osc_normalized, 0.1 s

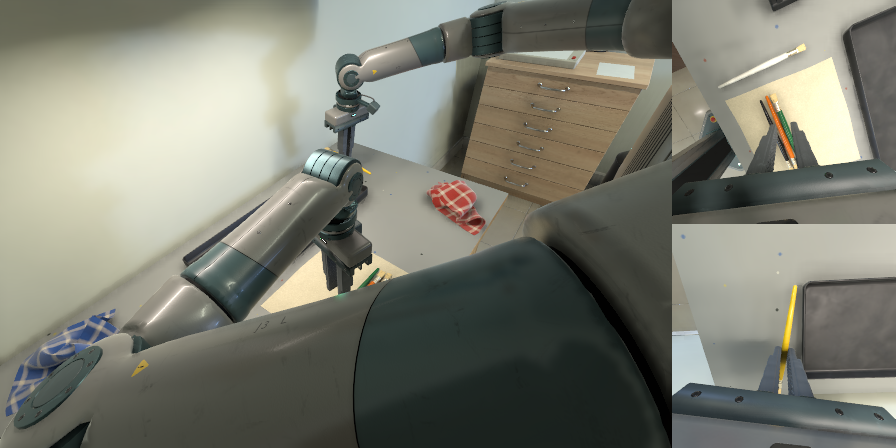R 734 -270 853, 11 -2 -99, 20 98 0, 12. L 441 145 863, 1 0 -100, 97 -25 1, 26. Base. Camera 195 431 1378, 48 -56 -67, -79 -61 -5

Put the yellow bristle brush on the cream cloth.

[-0.089, 0.055, 0.026, 0.003, 0.001, -0.108, 0.87, 0.006, 0.046, 0.017, -0.006, -0.009, -0.117, 0.55, 0.000, 0.000, 0.000]
